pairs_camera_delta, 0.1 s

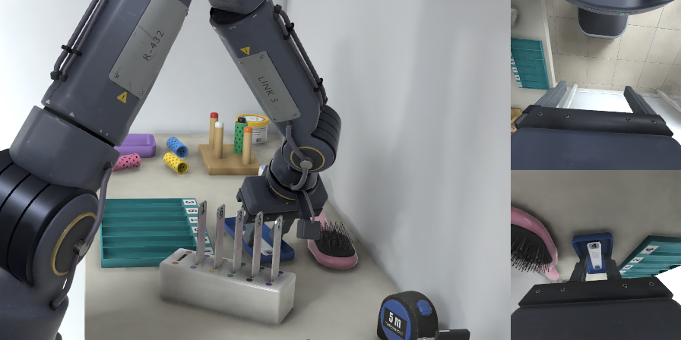R 11 96 1229, -27 61 74, -92 7 -39, 31. L -436 -152 1073, -6 95 31, -98 0 -20, 110. Camera 489, 6 -95 -31

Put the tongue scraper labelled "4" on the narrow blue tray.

R: position x=+0 y=+0 z=+0 rotation rx=+0.0 ry=+0.0 rz=-0.1 grip=+5 | L: position x=+0 y=+0 z=+0 rotation rx=+0.1 ry=+0.0 rz=+0.0
